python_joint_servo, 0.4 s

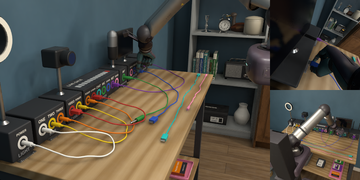R joints 30 64 20 78 93 -46 -38, 641 -281 849, 29 -3 -96, -4 -100 2, 7, tips 15 30 124, 16 60 125, 7 45 63, -11 43 56, -22 42 51. Torso joints 727. Base. Camera 184 998 1196, 33 -89 -32, -94 -35 0
arm.servo_j([0.527, 1.111, 0.350, 1.360, 1.629, -0.799, -0.662])
arm.gripper.move(0.007)
arm.move_thumb(0.015, 0.030, 0.124)
arm.move_index(0.016, 0.060, 0.125)
arm.move_middle(0.007, 0.045, 0.063)
arm.move_ring(-0.011, 0.043, 0.056)
arm.move_little(-0.022, 0.042, 0.051)
torso.move(0.727)
base.move(0.000, 0.000, 0.000)

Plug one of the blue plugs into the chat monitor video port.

arm.servo_j([0.519, 1.125, 0.352, 1.334, 1.631, -0.804, -0.674])
arm.gripper.move(0.000)
arm.move_thumb(0.016, 0.042, 0.121)
arm.move_index(0.017, 0.047, 0.120)
